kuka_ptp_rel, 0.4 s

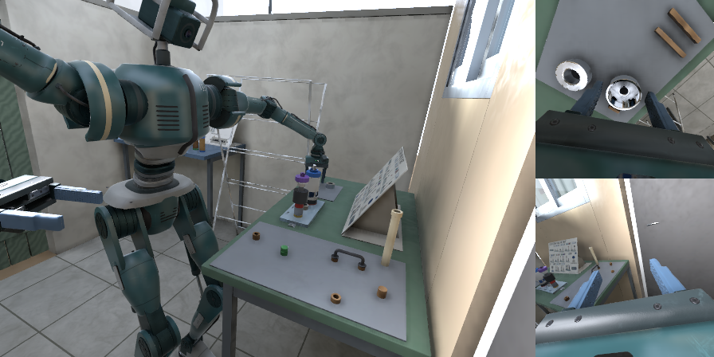R joints -9 128 -64 130 71 76 3, 319 -362 265, 82 57 -4, 57 -82 0, 80. L joints 104 102 -133 65 101 -63 -94, 212 713 30, 2 -1 -100, -83 -56 -1, 71. Torso joints 405. Base. Camera 766 -505 458, -54 78 -31, 81 59 7

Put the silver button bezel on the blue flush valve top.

R: PTP_REL {A1 0.04, A2 0.11, A3 0.04, A4 0.13, A5 0.07, A6 -0.07, A7 -0.03}
L: PTP_REL {A1 -2.87, A2 -1.08, A3 0.57, A4 -0.59, A5 2.27, A6 1.43, A7 -0.62}
L: GRIP(13.8)
